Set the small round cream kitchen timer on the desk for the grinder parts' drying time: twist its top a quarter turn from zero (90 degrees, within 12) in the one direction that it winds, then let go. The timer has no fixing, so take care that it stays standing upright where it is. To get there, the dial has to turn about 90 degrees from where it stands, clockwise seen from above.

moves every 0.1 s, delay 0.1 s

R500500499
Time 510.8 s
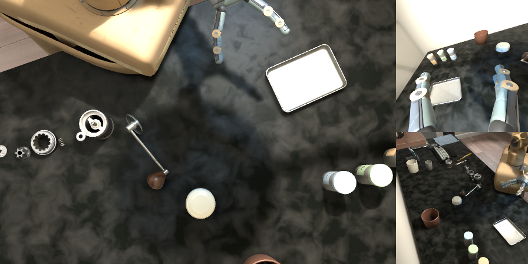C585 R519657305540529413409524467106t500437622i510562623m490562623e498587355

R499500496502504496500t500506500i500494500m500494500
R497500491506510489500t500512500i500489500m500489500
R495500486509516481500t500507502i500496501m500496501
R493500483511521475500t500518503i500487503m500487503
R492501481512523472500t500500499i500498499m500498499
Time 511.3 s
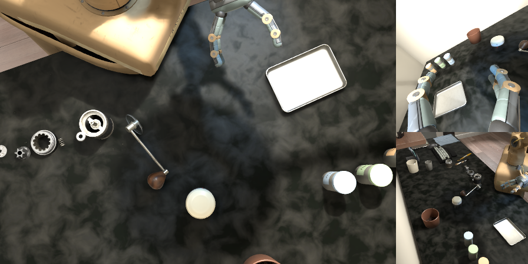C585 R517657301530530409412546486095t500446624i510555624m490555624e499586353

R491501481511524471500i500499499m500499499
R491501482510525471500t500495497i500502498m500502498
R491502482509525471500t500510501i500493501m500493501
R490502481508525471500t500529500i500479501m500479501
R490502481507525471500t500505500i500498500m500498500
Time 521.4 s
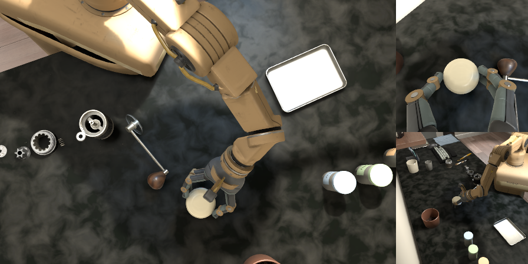C585 R498689232454568442422500562060t500461622i510534623m490536623e497613291

R515473518t500486501i500518500m500517500
R516467520t500486501i500517500m500518500
R516464520i500512500m500512500
R515465519t500494500
R513468516m500502500
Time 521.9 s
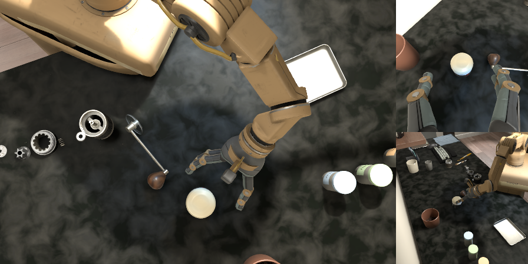C585 R506674242454568442421500562106t500439623i510561623m490561623e499600298

R509476510
R505485506
R502493502
hold
hold
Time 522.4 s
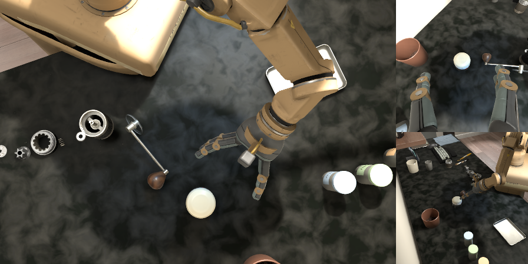C585 R510662248454568442422500562106t500437622i510563623m490563623e499593303

hold
hold
hold
hold
hold
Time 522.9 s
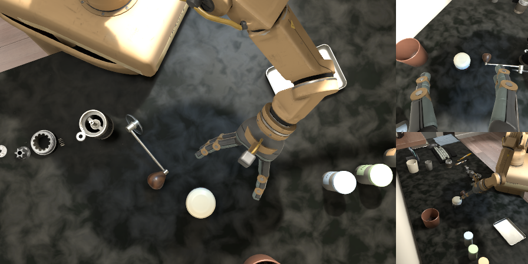C585 R510662248454568442422500562106t500437622i510563623m490563623e499593303

hold
hold
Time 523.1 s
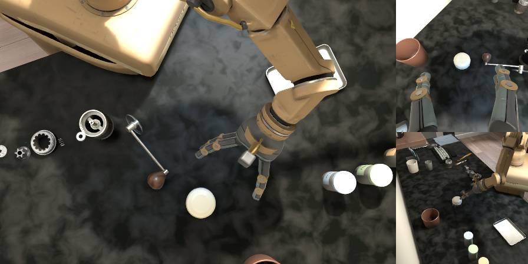C585 R510662248454568442422500562106t500437622i510563623m490563623e499593303

hold
hold
hold
hold
hold
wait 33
done
